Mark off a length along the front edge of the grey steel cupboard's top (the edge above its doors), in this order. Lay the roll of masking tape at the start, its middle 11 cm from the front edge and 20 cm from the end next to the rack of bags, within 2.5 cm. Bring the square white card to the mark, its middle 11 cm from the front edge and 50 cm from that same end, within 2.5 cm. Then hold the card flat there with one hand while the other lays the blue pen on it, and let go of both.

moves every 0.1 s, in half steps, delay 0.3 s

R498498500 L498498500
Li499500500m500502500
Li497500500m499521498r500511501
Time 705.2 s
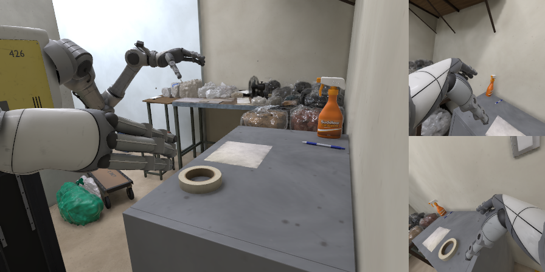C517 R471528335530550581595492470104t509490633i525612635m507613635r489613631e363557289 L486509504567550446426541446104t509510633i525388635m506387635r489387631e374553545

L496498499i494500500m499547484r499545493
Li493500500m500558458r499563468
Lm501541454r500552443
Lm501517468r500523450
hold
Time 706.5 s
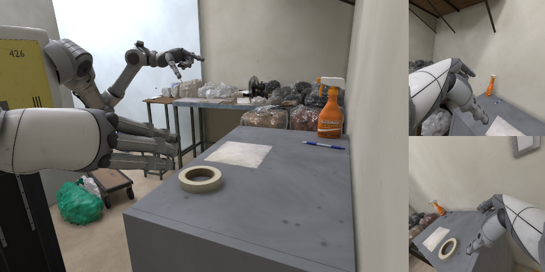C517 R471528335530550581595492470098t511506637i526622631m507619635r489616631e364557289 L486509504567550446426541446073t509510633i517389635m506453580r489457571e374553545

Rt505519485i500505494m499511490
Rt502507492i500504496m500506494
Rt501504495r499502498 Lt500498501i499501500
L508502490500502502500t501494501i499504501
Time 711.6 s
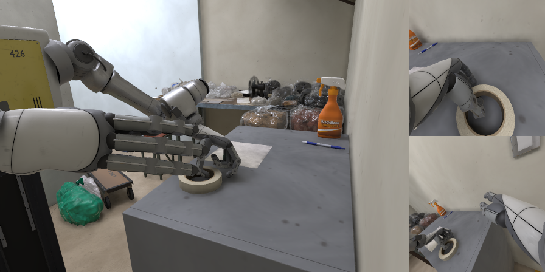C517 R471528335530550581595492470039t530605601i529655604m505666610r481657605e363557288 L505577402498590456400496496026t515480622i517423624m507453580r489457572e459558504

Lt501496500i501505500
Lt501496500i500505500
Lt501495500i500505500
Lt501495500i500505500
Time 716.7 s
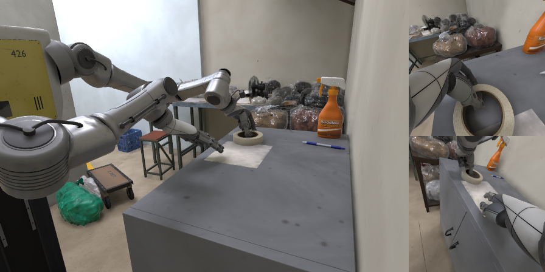C517 R481576441496598519598500521039t530604601i529655604m505666610r481657605e429533343 L544577491538590477454496412005t517466622i520440623m507451568r489453560e446539536

R498532498
R498524500
R498516498
R498510498
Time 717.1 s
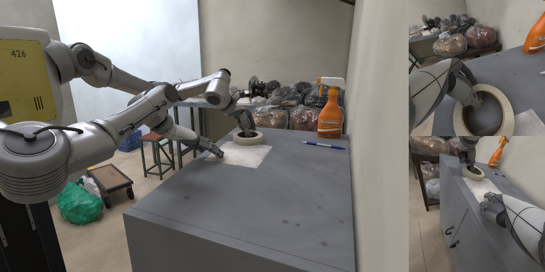C517 R481581441496598518598500522039t530604601i529655604m505666610r481657605e428536343 L544577491538590477454496412005t517466622i520440623m507451568r489453560e446539536

Rm499497503r500498503
R497506495r500497504
R492504489m499496504
R488504480r499498502
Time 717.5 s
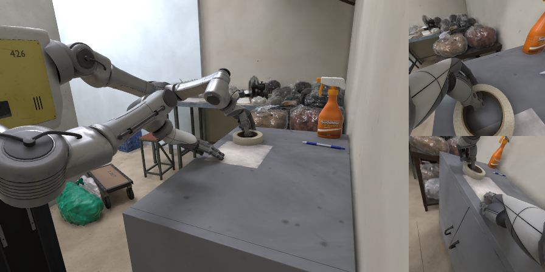C517 R481584441498598518598498521041t530604601i529655604m506668607r481659603e427538344 L544577491538590477454497411005t517466622i520440623m507451568r489453560e446539536

R482504471m498497504
R477504466m497497505r497497503
R477502466m497496505r497495506
R480502473m497495506r497494507
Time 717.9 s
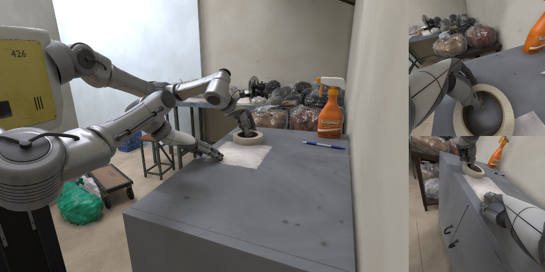C517 R480584440498598518598498522040t530604601i529655604m506668607r483659603e427538342 L544577491538590477454496412005t517466622i520440623m507451568r489453560e446539536

Rm497493507r498494507
Rr498494506
Rm497494507
Rr499494506 Lt502482493i502516491
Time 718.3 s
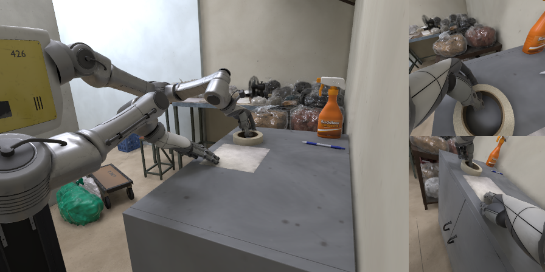C517 R476584434498598518597498522040t530604601i529655604m505668608r481658603e425538335 L544577491538590477454496412005t517466622i520440623m507451568r489453560e446539536

R492504491m498494507 Lt501491497i501508496
R489504484m498493507r499494506e493508493 L498498498t500501500i499500500
R483504477r499494506 Li498500500
R480506471r499494506 Lt500501500i499500500
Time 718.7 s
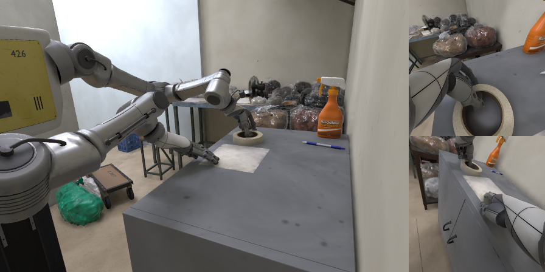C517 R476583434499598518597497522040t530604601i529655604m505667609r480657604e425538335 L544577491538590477454496412005t517466622i522439624m507451568r489453560e446539536

R477506464r499494506 Li500499499
R476506460r499494507 Lt500501500i500499499
R473506458m497495506 L498484498t499505500i499494499m500500501r500501501
R471506459m497495506r499495506 L498462498t498509500i498487500m500501506r500502505
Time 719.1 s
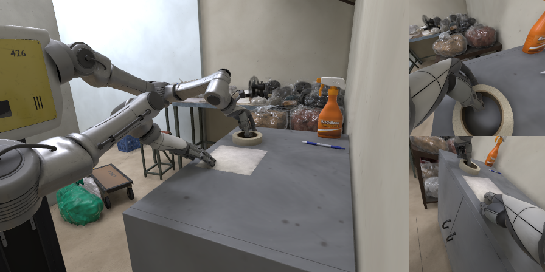C517 R474583430499598518597497522039t530604601i529655604m505665610r481655606e423539331 L544577491538590477454496412008t517469622i520438624m507451568r489453560e446539536

R471506457r498496504e481508465 L509442492502502502500t498511500i498486500m500502508r500503507
R473506456m497495505e479508465 L525432483505508503500i498489500m500502508r500502507
R473506456e479504467 L547444468509514506500m500500506r500501506
R473506456e479500467 L567470456514522511500t500500501m500500504
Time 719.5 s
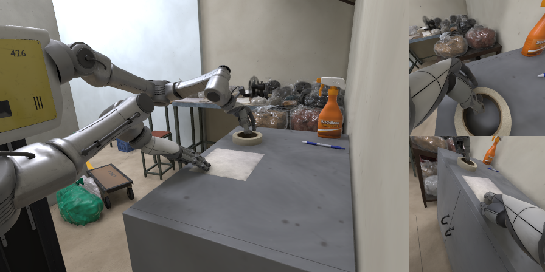C517 R469583422499598518597497523039t530604601i529655604m505665611r481656606e420539323 L544573491538590477453497412019t515475622i518428623m507452571r489455563e446537536

R473506458r498497503 L581492447517526513500t500498500e579470437
R473506458 L587498444517528513500m500500502r500500501
R474506460 L587496444519528513500
R477506466 L584500443519528513500t500499500e573468416
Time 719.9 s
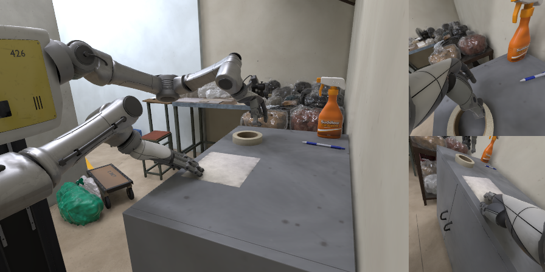C517 R464583413499598518597497522039t530604601i529655604m505665610r481656606e415540315 L555564484529594480443500418027t515480623i517420623m507453579r489456571e457532530

R480504471m496495505 L586500442516528511500e570462411
R484504479 L587500444516528511500e568458401
R489506486 L586502442516528511500e564454390
R493506493m497496505r499497503 L585502445516528511500e561446376
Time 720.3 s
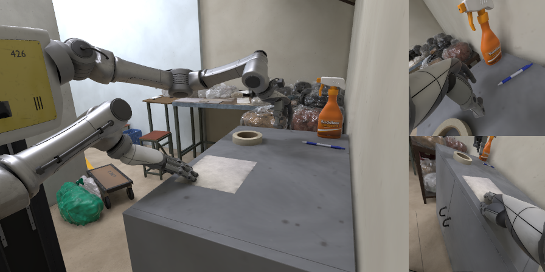C517 R460583407499598518597497522039t530604601i529655604m505666610r481656606e410540308 L573565473516598488428503431026t515479622i517420623m507453580r489456571e473525515

L572506451516524509500e547450377
L554514463513518506500e534460385
Rm498496504r499497504 L530524478508512500500e522480416
L514530489
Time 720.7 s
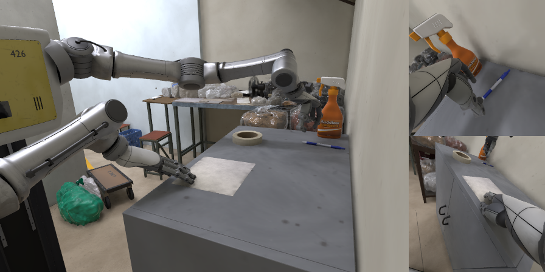C517 R459583404499598518597497522040t530604601i529655604m504666610r480656605e408539306 L591566462504600497416502446025t515478622i517420623m507453580r489456571e486515493

L502526498
Rm498495505r499497503
Rr499498503
hold
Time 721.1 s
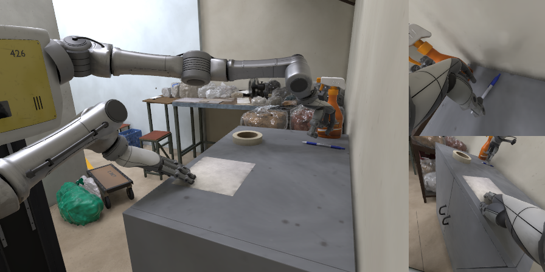C517 R459583404498598518597497522040t530604601i529655604m504666610r480657605e408539306 L597571458502600502412503453025t515478622i517420623m507453580r489456571e491510477

Rr500498503
Rm498495506r500495505
Rr500494506
Rr500493507 L494498501
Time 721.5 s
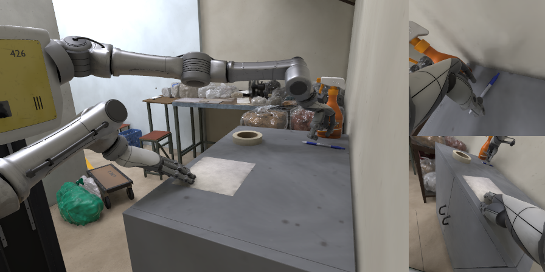C517 R459583404498598518598497522040t530604601i529655604m504666609r481657605e408539306 L597572458503600502412503453025t515478622i517420623m507453580r489456571e491510476

Rr499498501
Rr499499500
Rr499499499
Rm498496503r499499499
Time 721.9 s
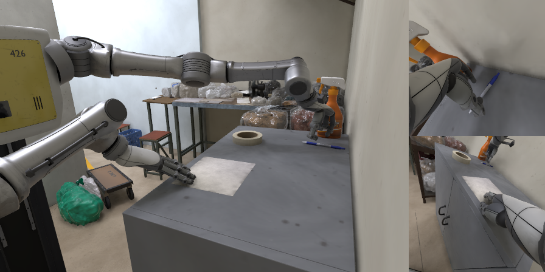C517 R459583404499598518598497522039t530604601i529655604m505665611r481655608e408539306 L597572459503600502412503453025t515478622i517420623m507453580r489456571e491511476

Rr499499499 L494498499t500498500i500502500
Rm498497503r499499498 L492508500t501495500i501505500
Rm498496505r499500497 L492518502498500502500
Rr499500497 L492526502t501495500i501504500
Rm498496505r499499498 L494524499t501495500i500504500
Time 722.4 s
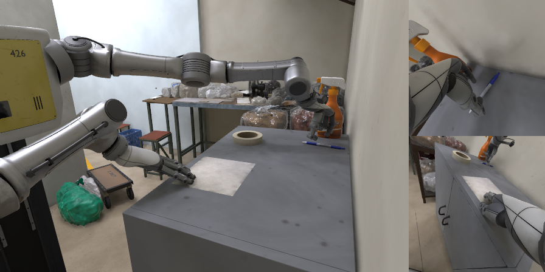C517 R459583404499598518598497522039t530604601i529655604m504665610r481656607e408539306 L597572459503600502412503453024t515477622i517421623m507453580r489456571e491511477

Rm498495505r499500498 L496520499t501495500i500504500
Rr500500502 L496510499t501495500i500504500
Rr501500503 L496502499t501495500i501504500
Lt501495500i501504500
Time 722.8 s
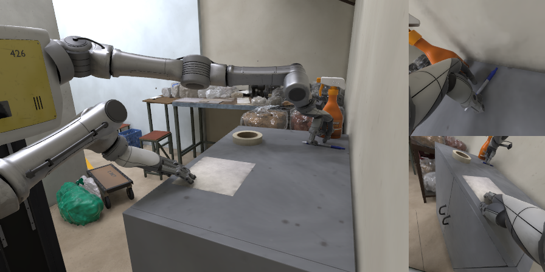C517 R459583404498598518598498522040t530604601i529655604m504667609r480656603e408539306 L596578459502600501412502453014t516471622i518427623m507453580r489456571e491513476

Rm498495506r501497505 Lt501495500i501504500
Rm498494506r501499502 Lt501495500i500504500
Lt501496500i500504500
Rm498494506 Lt501496500i500504500
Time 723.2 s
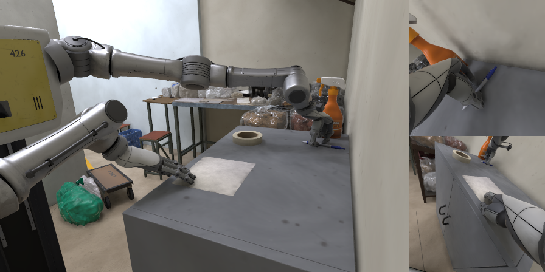C517 R459583404498598518598498522040t530604601i529655604m505666609r480657604e408539306 L597579459502600501412502453006t517465622i519432623m507453580r489456571e491513475

Rm498494507 Lt501496500i500504500
Rm498495507 Lt500499500i500501500
Rm498494507r500499502 Lt500497498i500503498m500500498r500500498
Lt500494497i501506497m500500496r500500497
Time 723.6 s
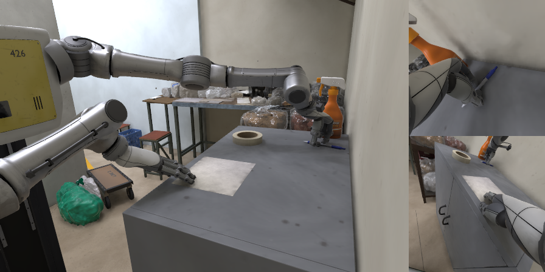C517 R459583404498598518598498522039t530604601i529655604m505666609r481657604e408539306 L597579459502600501412502453000t518460622i519435623m507453580r489456571e491513475

Rm498495505 Lt500493497r500500497
Rm498495506r500497504 Lt500493498i501506498m500500497r500500497
Rm498494506r501496504 L496494499t500493498m500500497r500500497
Rm498495506r501495505 L496486499t500493498m500500497r500500497
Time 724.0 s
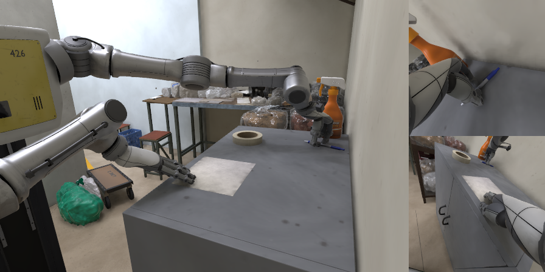C517 R459583404499598518598497522039t530604601i529655604m505666610r481657605e408539306 L597579459502600501412502453000t518459622i519437623m507453578r489456569e491513475

Rm498496505r500495505 L494476499t500493498i501506498m500500497r500499497
Rm498495504r500500499 L492460500t500493498m500500497r500499497
Rm498492507r499501498 L485446497500500498500t500493498i501506498m500500497r500499497
Rm498493506r499501497 L467436488500500490500t500493497m500500497r500499497
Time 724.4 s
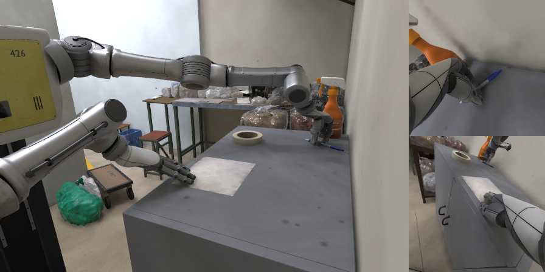C517 R459583404499598518598497522039t530604601i529655604m505665611r482655607e408539306 L597578459502600501412502453000t518458622i519437623m507453574r489456565e491513475

Rm498496504r499501497 L443440479498502482500
Rr499500497 L418458469499506472500t500493497i501507497m500499498r500499498
L405478462497506466500e461514600
Rr500498500 L393492456495508466500e463518581
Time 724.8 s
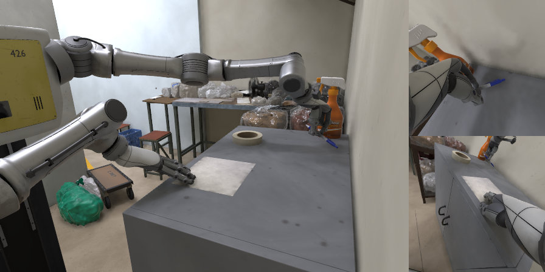C517 R459583404499598518598497522039t530604601i529655604m505664611r481656607e408539306 L593567457507600501412507453000t518457622i519438623m507453570r489455561e490511484

Rr500499498 L391496454495508473500t500492497m500499499r500499500
Rr500499499 L389498453496508478500
Rr500501499 L389500453497506484500t500492497
Rr500500503 L391502452498506490500t500493497
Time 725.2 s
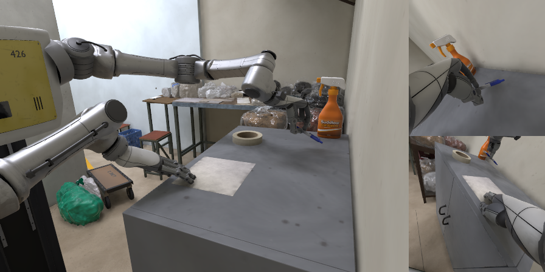C517 R459583404498598518598498522040t530604601i529655604m504666609r481656604e408540306 L574563449530595498414527457000t518457622i519438623m507452569r489454560e482512506

L391504452497508496500t500493497
Rr500499502 L393502452499508504500t500493497
Rm499494507r500499502 L395504453500506512500t500492497
L397504451501506516500t500492497e508520478
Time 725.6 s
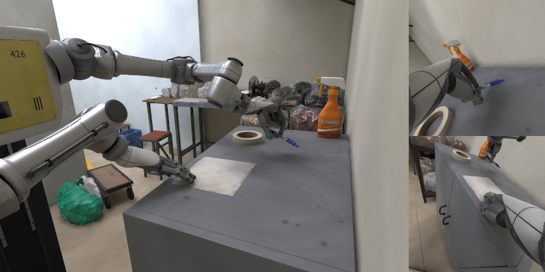C517 R459583404498598518598498522040t530604601i529655604m505666609r481657603e408540306 L552563440541591494415535460000t518457622i519438623m507451568r489453560e477514513

L397506451504508520500t500492497
L399506451508508529500t500493497e522500459
Rm498494507 L405508452511508537500t500493497e534472446
Rr500499502 L416512455512506538500t500493497e536462444
